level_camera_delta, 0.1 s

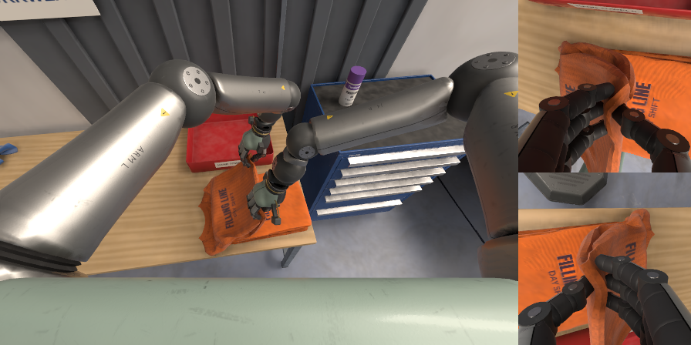R -4 626 259, -31 95 -6, -93 -31 -19, 6, tips 0 -18 145, 23 0 146, 0 6 147, -23 3 146. L -41 629 458, -30 95 -7, 93 31 17, 4, tips 0 15 144, 23 0 145, 0 -6 148, -23 0 145. Base. Head 0 57. Camera 1654, 0 84 54, 100 0 0

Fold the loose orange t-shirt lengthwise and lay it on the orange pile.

R508506501500500501494t500519492i500490495m500487494r500492496 L508506502500500501496t500482492i500506497m500514494r500507497 B500500500
